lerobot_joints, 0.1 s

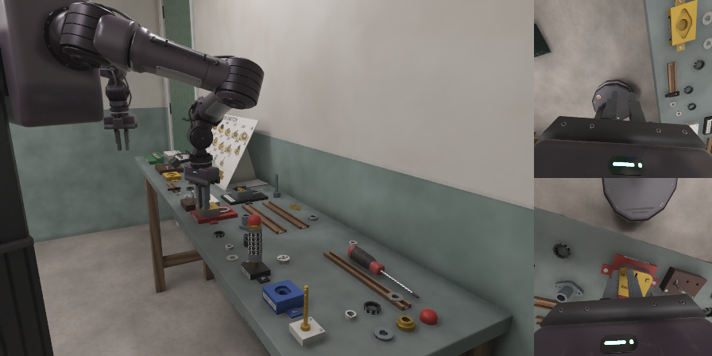R joints 68 39 -97 106 -75 -22 154, 383 -132 51, 0 -1 -100, -3 100 0, 14. L joints 97 80 -107 117 -80 -4 -4, 381 362 171, 0 0 -100, 77 -64 0, 18. Torso joints 850. Base. Camera -245 -999 411, 70 67 -26, 69 -72 -1
{"right_j1.pos": 68.4, "right_j2.pos": 38.7, "right_j3.pos": -96.8, "right_j4.pos": 106.0, "right_j5.pos": -74.9, "right_j6.pos": -21.7, "right_j7.pos": 153.8, "right_grip.pos": 13, "left_j1.pos": 97.1, "left_j2.pos": 80.0, "left_j3.pos": -106.9, "left_j4.pos": 116.7, "left_j5.pos": -80.3, "left_j6.pos": -3.6, "left_j7.pos": -3.7, "left_grip.pos": 17, "t1.pos": 850.5, "forward.pos": 0.0, "left.pos": 0.0, "turn_left.pos": 0.0}

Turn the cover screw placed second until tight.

{"right_j1.pos": 68.3, "right_j2.pos": 39.0, "right_j3.pos": -96.8, "right_j4.pos": 106.4, "right_j5.pos": -74.6, "right_j6.pos": -21.9, "right_j7.pos": 153.8, "right_grip.pos": 20, "left_j1.pos": 97.1, "left_j2.pos": 80.0, "left_j3.pos": -106.9, "left_j4.pos": 116.7, "left_j5.pos": -80.3, "left_j6.pos": -3.6, "left_j7.pos": -3.7, "left_grip.pos": 17, "t1.pos": 850.5, "forward.pos": 0.0, "left.pos": 0.0, "turn_left.pos": 0.0}
